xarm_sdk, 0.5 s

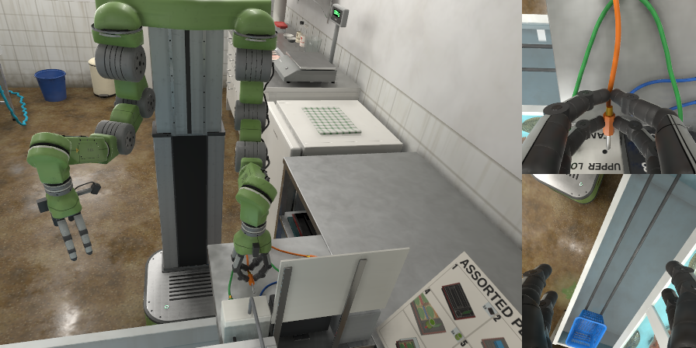R 443 -329 981, 0 0 -100, 90 44 0, 126, tips 18 -74 147, 18 74 147, -18 74 147, -18 -74 147. L 580 120 928, 1 0 -100, 0 100 0, 0, tips 18 8 145, 18 -6 145, -18 -11 146, -18 12 146. Base. Camera 1242 -55 1694, -80 22 -55, 21 97 8
right.set_servo_cartesian([442.6, -328.5, 981.0, -179.8, -0.2, 116.3])
right.set_gripper_position(850)
right.move_thumb(18.4, -73.9, 146.7)
right.move_index(18.4, 73.7, 146.7)
right.move_middle(-18.4, 73.7, 146.7)
right.move_ring(-18.4, -73.7, 146.7)
left.set_servo_cartesian([579.9, 120.2, 927.7, 179.9, 0.8, -180.0])
left.set_gripper_position(0)
left.move_thumb(18.4, 8.3, 145.4)
left.move_index(18.4, -6.2, 145.0)
left.move_middle(-18.4, -11.0, 145.5)
left.move_ring(-18.4, 12.1, 145.7)
base.move(0.0, 0.0, 0.0)

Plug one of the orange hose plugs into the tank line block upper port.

right.set_servo_cartesian([442.6, -328.5, 980.9, -179.8, -0.3, 116.3])
right.move_index(18.4, 73.6, 146.7)
right.move_middle(-18.4, 73.6, 146.7)
right.move_ring(-18.4, -73.6, 146.7)
left.set_servo_cartesian([585.9, 115.0, 910.3, 180.0, 1.1, -180.3])
left.move_thumb(18.4, -24.5, 121.7)
left.move_index(18.4, 37.4, 107.8)
left.move_middle(-18.4, 35.3, 108.9)
left.move_ring(-18.4, -35.6, 108.8)
